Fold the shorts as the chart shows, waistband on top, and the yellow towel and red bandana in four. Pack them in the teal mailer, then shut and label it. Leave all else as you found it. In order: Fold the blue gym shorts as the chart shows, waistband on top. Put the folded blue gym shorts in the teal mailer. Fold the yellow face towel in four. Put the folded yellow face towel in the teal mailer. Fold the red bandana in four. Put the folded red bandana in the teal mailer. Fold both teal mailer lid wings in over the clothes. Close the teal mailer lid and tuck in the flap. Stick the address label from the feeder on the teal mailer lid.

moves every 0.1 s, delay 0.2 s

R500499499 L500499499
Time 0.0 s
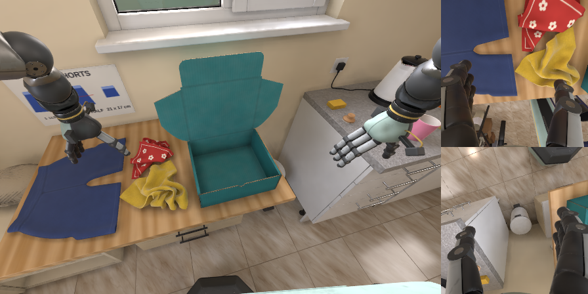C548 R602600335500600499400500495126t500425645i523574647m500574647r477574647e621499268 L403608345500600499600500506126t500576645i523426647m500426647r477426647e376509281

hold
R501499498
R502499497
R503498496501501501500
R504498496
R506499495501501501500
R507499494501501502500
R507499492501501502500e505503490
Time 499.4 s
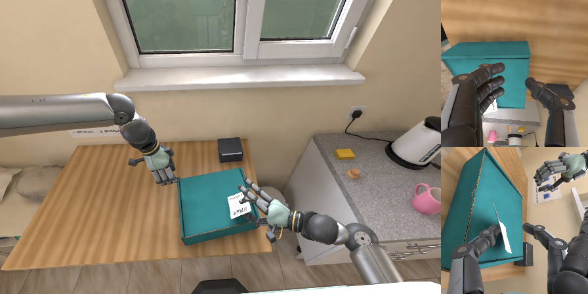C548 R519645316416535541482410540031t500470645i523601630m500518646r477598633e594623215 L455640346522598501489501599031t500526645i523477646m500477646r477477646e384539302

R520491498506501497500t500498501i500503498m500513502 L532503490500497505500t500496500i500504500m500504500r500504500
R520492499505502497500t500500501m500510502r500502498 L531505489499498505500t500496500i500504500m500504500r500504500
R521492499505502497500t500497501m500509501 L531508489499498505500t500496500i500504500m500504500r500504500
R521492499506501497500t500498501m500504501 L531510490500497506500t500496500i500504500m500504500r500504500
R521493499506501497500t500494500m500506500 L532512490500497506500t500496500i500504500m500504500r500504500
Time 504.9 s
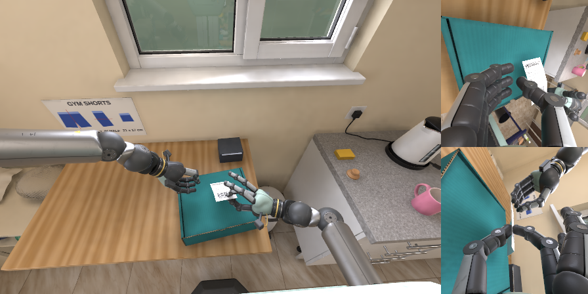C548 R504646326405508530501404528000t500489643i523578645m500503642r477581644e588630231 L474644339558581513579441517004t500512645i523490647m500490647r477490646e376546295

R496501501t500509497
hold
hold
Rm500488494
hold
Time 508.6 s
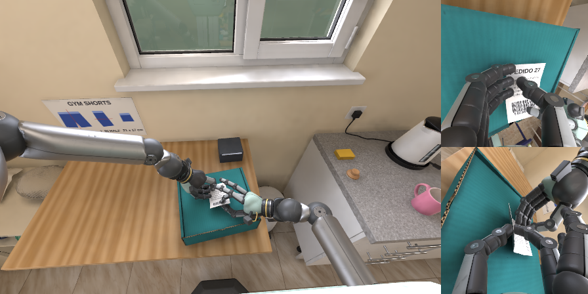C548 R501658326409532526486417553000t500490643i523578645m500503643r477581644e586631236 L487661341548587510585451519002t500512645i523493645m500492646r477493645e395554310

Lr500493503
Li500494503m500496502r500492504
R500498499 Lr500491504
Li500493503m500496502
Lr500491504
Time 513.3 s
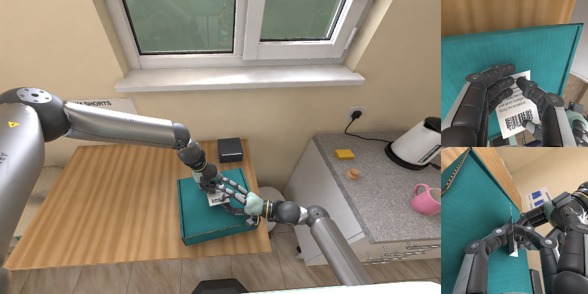C548 R500656327405517527496409540000t500490644i523578645m500503643r477581644e585631237 L492662347533595502594467504002t500512645i523492645m500492646r477491646e414549318

Rt500506498m500489494
R500499498501500499500t500502499m500496498 Li500494503m500494502
R500498498502500498500t500499500m500501500 Lr500496501
R500497498502500498500 Li500494503m500494502
R501497498501500498500t500501500m500499500 Li500493503m500494502
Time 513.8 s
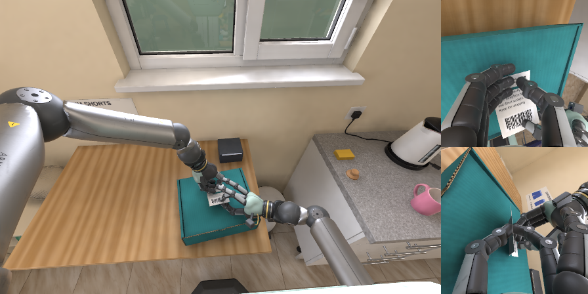C548 R500656327405518527494409540000t500490644i523578645m500503643r477581644e585631236 L493662347533595502594467504002t500512645i523492646m500492646r477491646e414549318

R501497497501500498500t500501500m500499500 Lm500493503
R501497496502500498500t500500499m500501500 Li500493503r500496502
R501497495t500497499m500505500 Li500492503
R501498495t500501498m500501500
R501498494t500499498m500503500 Lm500493503
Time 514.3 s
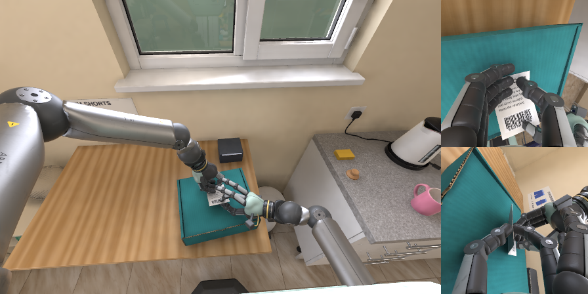C548 R500656326406521528491408538000t500487645i523578645m500504644r477581644e586631235 L493661347533594502594467504003t500512645i523491646m500491646r477491646e414549318

R502498493t500498498i500510495m500507501r500509495e501503495 Lr500495502
R502498492t500496499i500514492m500509502r500515490
R502499491t500497499i500517489m500508502r500515490
R503499492i500513491m500505502r500513490 Li500492504
R503499492i500511492m500503501r500509493 Lm500493502r500496501
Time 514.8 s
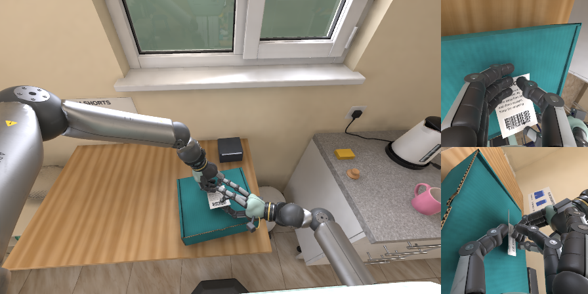C548 R501654323406521528490408537013t500481644i523585642m500511645r477588640e587630232 L493660347533594502594467503004t500512645i523490646m500490647r477491647e413548318

R503499493t500500501 Lr500498501
R503499492i500505496r500503497
R504499492t500501501 Li500492503
R504499492t500502500 Lr500499500
hold
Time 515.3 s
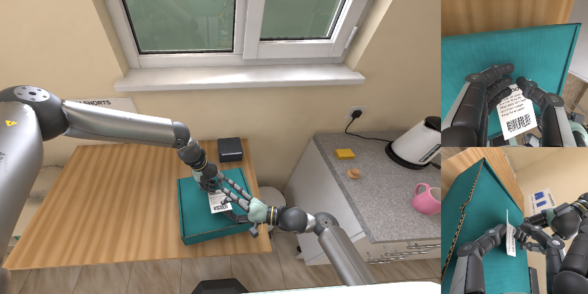C548 R503654320406521528490408537020t500478645i523601631m500516646r477602630e588629229 L493660347533594502594467503005t500512645i523490647m500489647r477489647e413548318

Rt500502500
hold
Li500491503m500494502
Rt500501500 Lr500499501
hold
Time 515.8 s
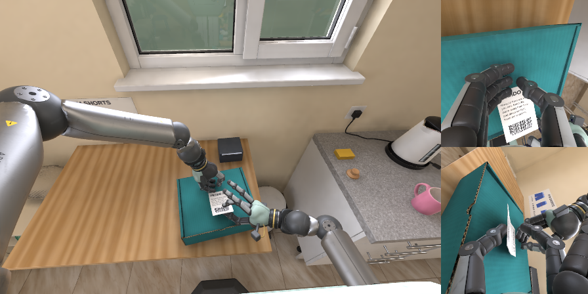C548 R504654318406521528490408537018t500480645i523602630m500516646r477602629e589629227 L493660347533594502594467503005t500512645i523491646m500490647r477490646e413548318

R500500500
hold
R500500500
hold
Li500490504m500495502
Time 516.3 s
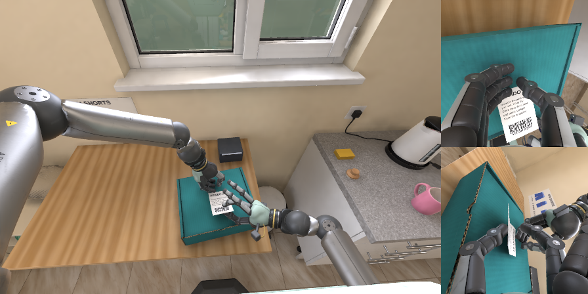C548 R504654318406521528491408537018t500481645i523602630m500516646r477602629e589629227 L493660347533594502594467503005t500512645i523490646m500490647r477490647e413548318

Rt500499500
L499503499
L500498498501500501500
L500495498502500501500r500499500
L501494497m500499501r500500499
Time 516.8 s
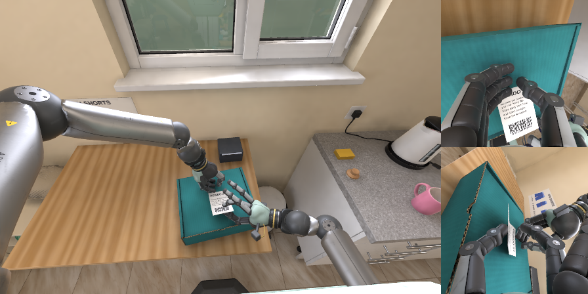C548 R504654318406521528491408537018t500481645i523602630m500516646r477602629e589629227 L493660347533594502594467503005t500512645i523490647m500489647r477490647e413548318

L502495494502499500500i500496501m500503499
L505496492503500500500i500502499m500504498
L506498491503500501500i500507497m500504498
L506499491504500501500i500507497
L505500492i500506498
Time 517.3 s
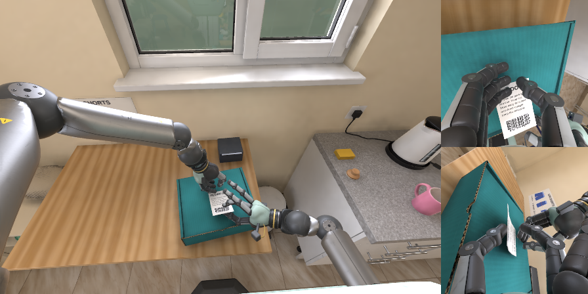C548 R504654318406521528490408537019t500480645i523602630m500516646r477602629e589629226 L494658344532595506595468502007t500512645i523482650m500488648r477490646e413547318

L503501496501500500500i500503499
L501503497
L500504498
L500505498e503501501
L499504499
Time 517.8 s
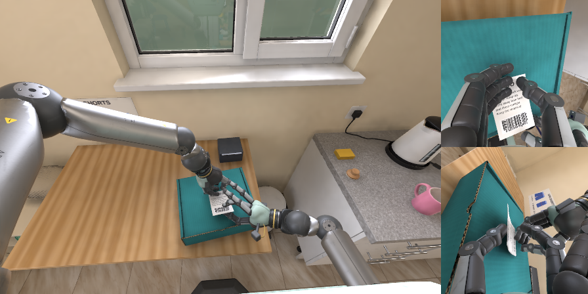C548 R504654318406521528491408537019t500480645i523602630m500516646r477602629e589629227 L496659342531595509595469501005t500512645i523490647m500490646r477490646e415547318

L499503499
L500504498r500500501
hold
Lr500498502
Lm500499501r500497502
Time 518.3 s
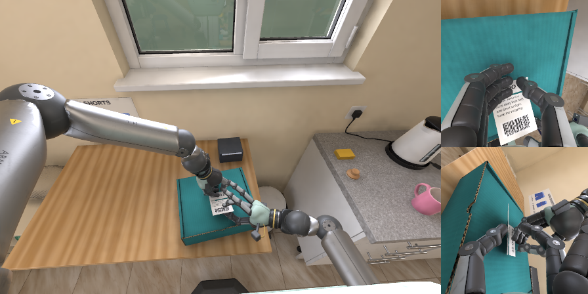C548 R504654318406521528490408537019t500480645i523602630m500516646r477602629e589629227 L496661342531595509595469501004t500512645i523490647m500490646r477492645e415548319

L500502499r500496502
Lr500495503
Rt500501500 Lr500494503
Lm500498501
Lr500493503
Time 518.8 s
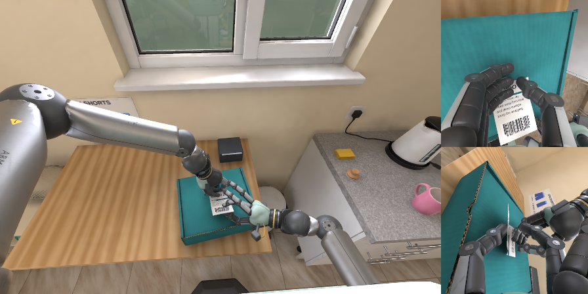C548 R504654318406521528490408537019t500480645i523602630m500516646r477602629e589629227 L496661342531595509595469501003t500512645i523490647m500491646r477493645e416548319

Lm500498501
Lr500492503
hold
Lm500498501r500491504
hold
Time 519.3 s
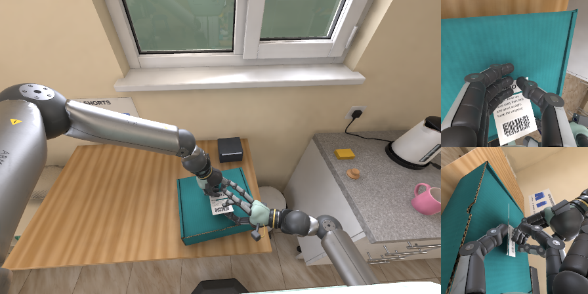C548 R504654318406521528490408537018t500481645i523602630m500516646r477602629e589629227 L497661342531595509595469501004t500512645i523490647m500491646r477492646e416548319

Rt500499500 Lm500497501r500491504
Lr500490504
R500499499t500498500m500502501
R500499497m500502500 Lm500498501r500490504
R501499496t500497499m500502500 Lr500489504
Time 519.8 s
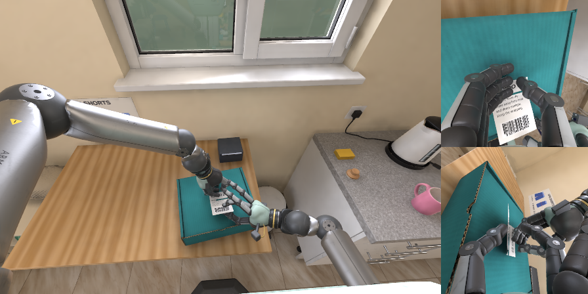C548 R504654318406521528491408537019t500480645i523602630m500516646r477602629e589629227 L497661342531595509595469501004t500512645i523490647m500490647r477492646e416548319

R501499495
R501499494t500498499m500502500
R501499493 Lr500488504
R501499492t500498499m500502500
R501499492 Lr500488504
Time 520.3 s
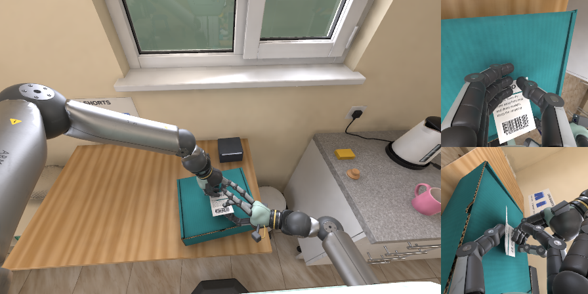C548 R504654317406521528491408537025t500476645i523602630m500519646r477602629e589628226 L497661342531595509595469501004t500512645i523490647m500490647r477491646e416548318

R501500493
Rt500499500
hold
R500501497499500499500t500499501
hold
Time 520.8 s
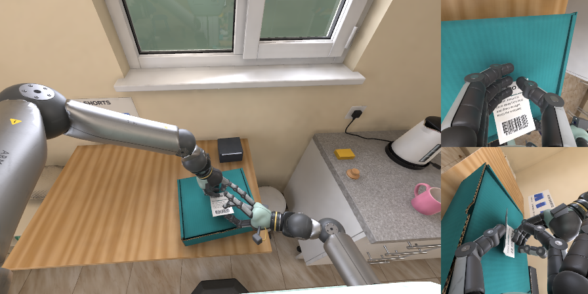C548 R504654316406521528491407537026t500476644i523602630m500521646r477602629e590628224 L497660342531595509595469501005t500512645i523490647m500490647r477491646e416548319

Lr500487505
R500499498
R499498500
R499496501
R499495501 Lm500499500r500487504
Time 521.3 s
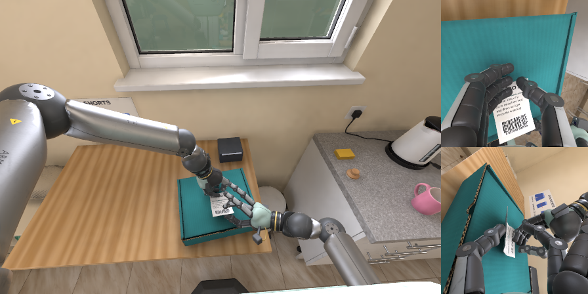C548 R504653316406521528490408537026t500476645i523602630m500521646r477602629e590628225 L497660342531595509595469501005t500512645i523490647m500489647r477491646e415548319

R500495500
R500495499t500501500
R500496499 Lr500486505
R500497498
R500498497t500501500 Lm500501500
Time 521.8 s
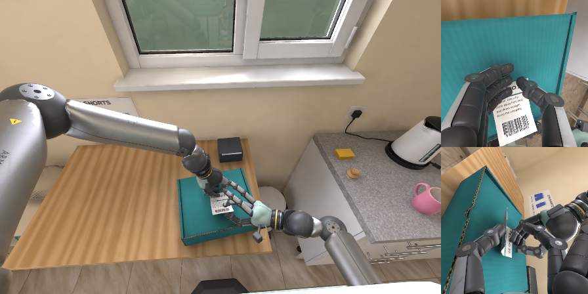C548 R504651316406522528490408537027t500476645i523602630m500521646r477602629e590628225 L497660342531595509595469501005t500512645i523490647m500489647r477491646e415548319

R500499495
R500499495
hold
hold
Lr500486505
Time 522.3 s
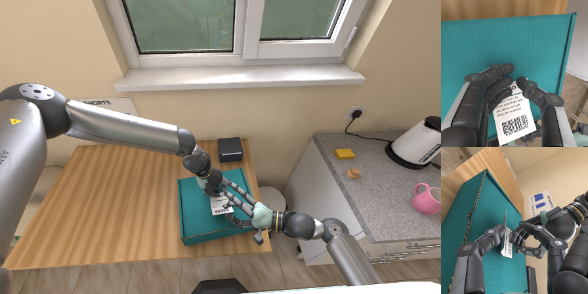C548 R504651314406522528490408537026t500477645i523602630m500521646r477602629e590627223 L497660342531595509595469501004t500512645i523490647m500490647r477490646e415548319

hold
Lr500485505
Rt500499500m500501500
R500499496
R501499492m500502500
R503498491m500501500
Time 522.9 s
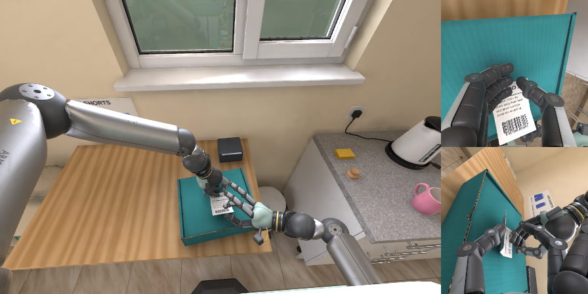C548 R504651314406522528490408537026t500477645i523602630m500521647r477602629e590627223 L497660342531595509595469501004t500512645i523490647m500490647r477490646e415548319

R504497491t500499500m500501500
R504497491m500501500
R505497492t500499500
R506497492t500497500m500503500
R508495492t500499500m500501500 Lr500484505
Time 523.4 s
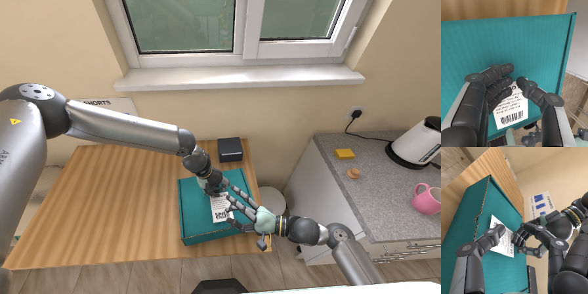C548 R506650310406521528490408537029t500476645i523602630m500522647r477602629e592626219 L497660342531595509595469501004t500512645i523490647m500490647r477490646e415548319

R510494492t500496500m500504500
R511493492t500499500m500501500
R513491492t500496500m500504500
R514491492t500499500m500501500
R514491493t500496500m500504500
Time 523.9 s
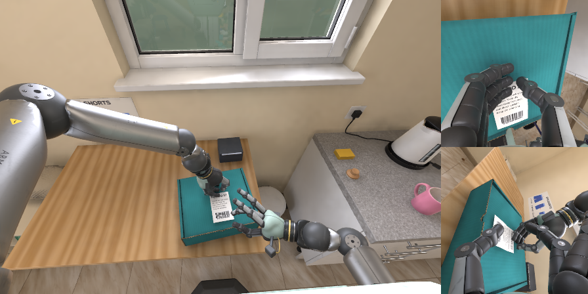C548 R511647306406522528490408537035t500473645i523602630m500526647r477602629e595622215 L497660342531595509595469501004t500512645i523490647m500490647r477490646e415548319

R515490495t500499500m500501500e506493494
R516490496t500496500m500504500
R515491497t500499500m500501500
R515492498t500496500m500504500 Lr500484505
R515493499t500499500m500501500
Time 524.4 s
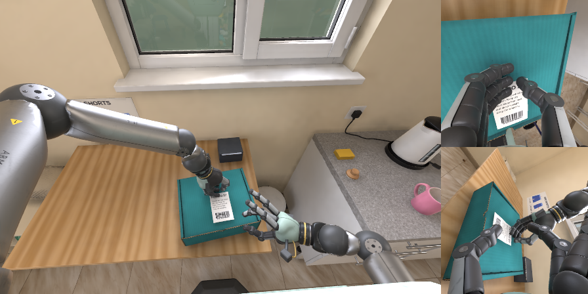C548 R520642303406522528490408537041t500470645i523602630m500529647r477602629e600618210 L497661342531595509595469501004t500512645i523490647m500490647r477490646e415548319

R514493500t500496500m500504500
R514492499t500499500m500501500
R516493499t500495500m500504500
R516493500t500499500m500501500
R516493500t500495500m500504500
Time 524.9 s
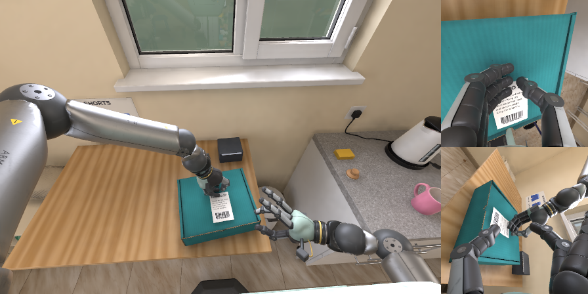C548 R529638303406522528490408537047t500467645i523602630m500532647r477602629e605614209 L497661342531595509595469501004t500512645i523490647m500490647r477490646e415548319

R516493500t500499500m500501500
R517493500t500495500m500504500
R517493500t500499500m500501500
R517494500t500495500m500504500
R517494500t500493500m500507500
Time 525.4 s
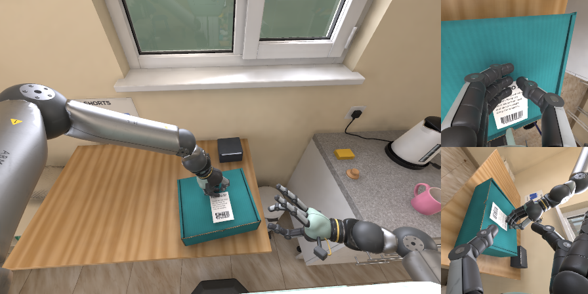C548 R538634303406522528490408537054t500464645i523602630m500535647r477602629e609610209 L497661342531595509595469501004t500512645i523490647m500490647r477490646e415548319

R510496500t500490500m500510500
R503498500t500488500m500511500
Rt500488500m500511500 Lr500484505
Rm500508500
hold
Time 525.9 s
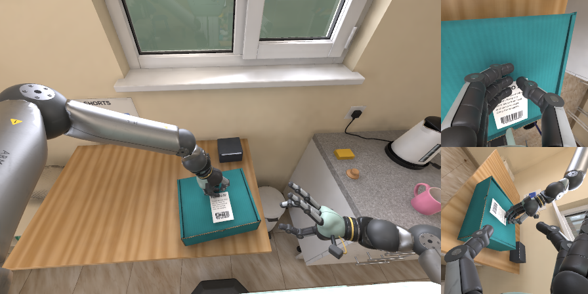C548 R545632303406521528490408538073t500454645i523602630m500545647r477602629e612607209 L497661342531595509595469501004t500512645i523490647m500490647r477490646e415548319

hold
hold
R498500499
hold
hold
R499499499
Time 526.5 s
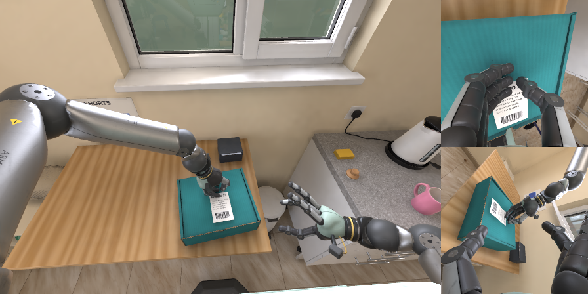C548 R545632303406521528490408538089t500446645i523602630m500552647r477602629e612607209 L497661342531595509595469501004t500512645i523490647m500490647r477490646e415548319

hold
L498503499
L498499499
L498497499
L498496498
L499496495r500489503
L500496491r500493502
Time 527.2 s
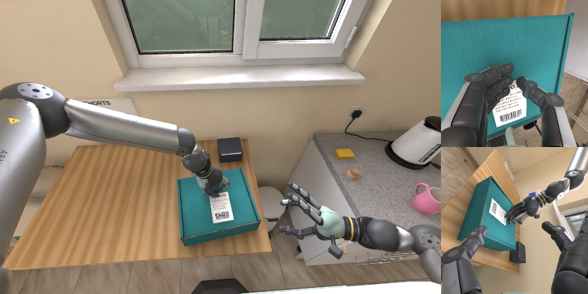C548 R545632303406521528490408538089t500446645i523602630m500552647r477602629e612607208 L497659342531595509595469501004t500512645i523490647m500490647r477485649e415547319

L501497488r500498501
L503497486r500502499
L503498485r500510497
L502500484r500511496
L501502485r500510497
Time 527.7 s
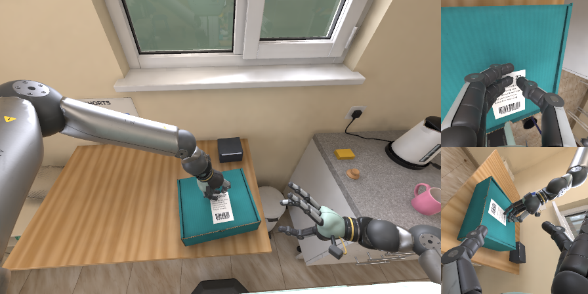C548 R545632303406521528490408538089t500446645i523602630m500552647r477602629e612607208 L498658337531595509595469501004t500512645i523490647m500490647r477478651e415546318

L501503488
L501504491r500503499
L500504495
L499504498
L499505498
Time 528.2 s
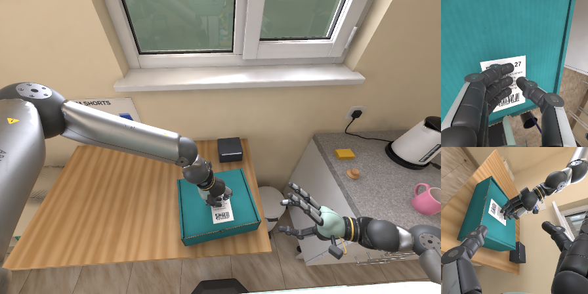C548 R545632303406521528490408538089t500446645i523602630m500552647r477602629e612607208 L499659331531595509595469501004t500512645i523490647m500490647r477489647e415547319

L499505498
L499504499
L499504499r500498501
L500504499
Lm500498501r500496502
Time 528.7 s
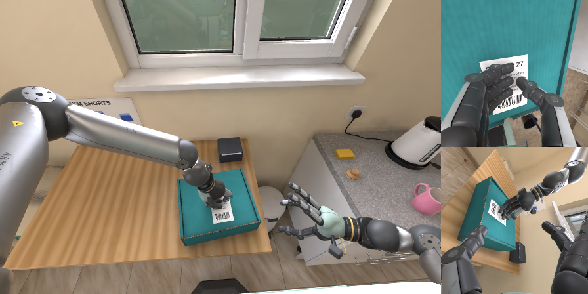C548 R545632303406521528490408538089t500446645i523602630m500552647r477602629e612607208 L499661331531595509595469501003t500512645i523490647m500491646r477492646e415549319

Lm500497501
Lr500495502
Lr500494503
Lm500496502
Li500499501r500493503
Lm500496502
Lm500495502r500493504
Lr500492504
hold
Li500499500m500495502r500492504
L499502499r500491504
L499499498
L499497498
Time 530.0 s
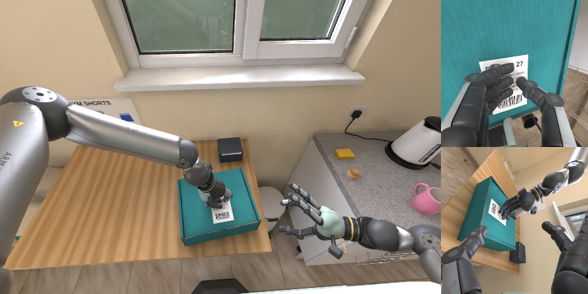C548 R545632303406521528490408538089t500446645i523602630m500552647r477602629e612607209 L499661331531595509595469501004t500512645i523490647m500491646r477492646e415549319

L499496498r500492503
L499496496i500501500m500501500
L500496492m500503499r500496501
L501497490
L502498488r500504498
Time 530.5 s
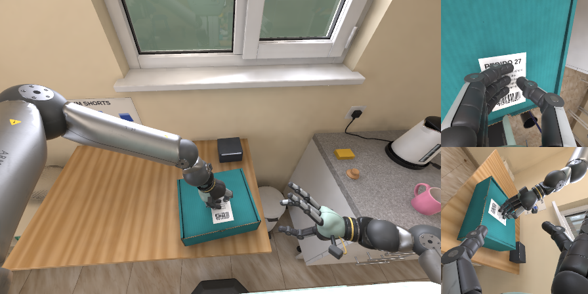C548 R545632303406521528490408538089t500446645i523602630m500552647r477602629e612607208 L499660329531595509595469501007t500512645i523490647m500487648r477484649e415548319

L502499486r500506497
L502500486
L501501487r500504499
L501503489
L500504491r500501500e505501502
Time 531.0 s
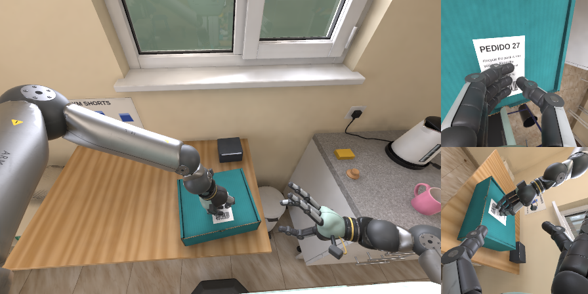C548 R545632303406521528490408538089t500446645i523602630m500552647r477602629e612607208 L501659323531595509595469501005t500512645i523490647m500489647r477489647e416548319

L499504495
L499503498
L499504499
L499504499
L500504499
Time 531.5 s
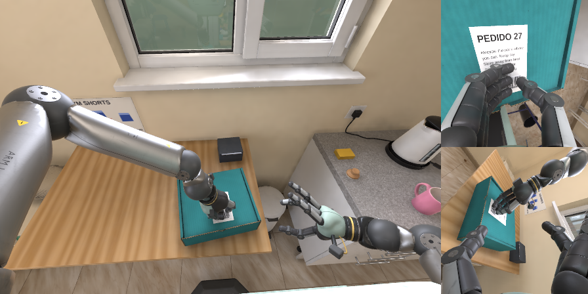C548 R545632303406521528490408538089t500446645i523602630m500552647r477602629e612607208 L501661320531595509595469501005t500512645i523490647m500489647r477491646e417549319

L500504499
L500504499r500497502
Li500499500r500496502
Lr500495502
Lm500497501
Lr500494503
Li500498500m500496502r500493503
Li500498501
Lr500493504
Lm500496502r500492504
L500504499
Lm500496502r500492504
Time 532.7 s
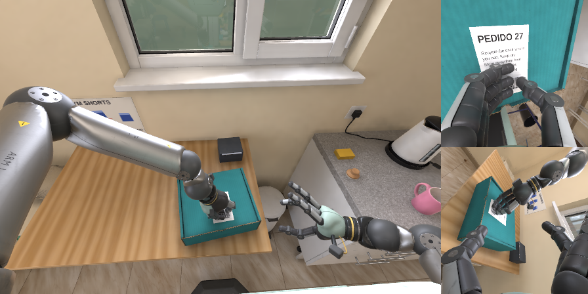C548 R545632303406521528490408538089t500446645i523602630m500552647r477602629e612607209 L501661320531595509595469501003t500512645i523490647m500491646r477492646e417549320

Lm500495502r500491504
L500503499
L500501499r500490504
L499497499m500495502
L498494499i500501500m500496502r500491504
L497491498t500502500i500498500m500498500r500490503
L496489498m500501499r500493501
L495487497t500502500r500502498
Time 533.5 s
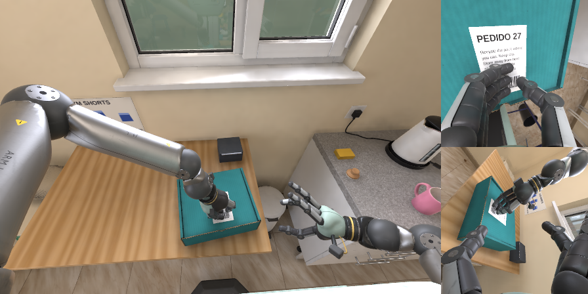C548 R545632303406521528490408538089t500446645i523602630m500552647r477602629e612607208 L501660320531595509595469501008t500512645i523489647m500486648r477486649e416548319

L494485496t500503500i500497500m500499499r500504497
L493483496i500498500m500499499r500505497
L491482495t500505500i500496500m500496500r500500499
L491485495
L495492497m500497500r500498500
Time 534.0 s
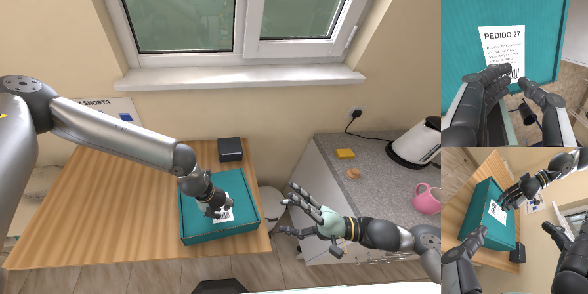C548 R545632303406521528490408538089t500446645i523602630m500552647r477602629e612607208 L498653319531595510595469501011t500515645i523486647m500486647r477485647e413543318

hold
hold
hold
R501498499t500497500m500503500 L494494497t500502500i500497500m500498500r500497500
R502497499t500498500m500501500 L488488496t500501500i500499500m500499500r500499500
